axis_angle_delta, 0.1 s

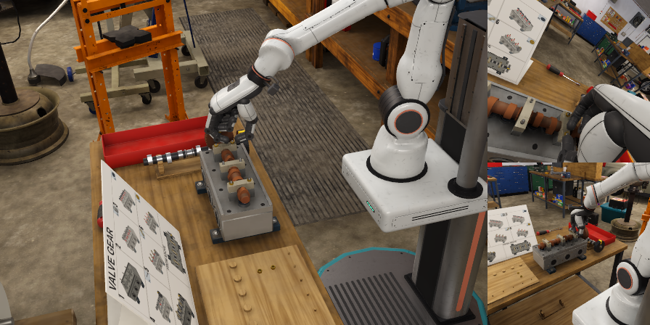R 515 -99 152, 0 1 -100, 96 -28 -1, 2, tips 24 50 155, 26 84 157, 9 62 105, -14 57 93, -30 56 84. Base. Camera 758 1172 958, -17 -81 -56, -97 24 -5

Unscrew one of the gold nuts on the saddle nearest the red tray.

position: -0.1 0.0 0.0; rotation: -0.05 0.02 -1.00 8.8; gripper: 0.2; thumb: 0.0 0.0 0.0; index: 0.0 0.0 0.0; middle: 0.0 0.0 0.0; ring: 0.0 0.0 0.1; little: 0.0 0.0 0.0
